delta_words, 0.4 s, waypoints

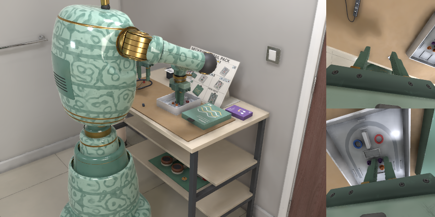R 80 806 1660, 0 100 0, 67 0 -75, 17. L -110 716 1780, 0 100 1, 77 1 -64, 50. Base. Camera 844, 0 45 89, 100 1 0

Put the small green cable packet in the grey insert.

R right 35 up 62 near 22 cw 7 L left 81 down 69 near 23 tipaway 0
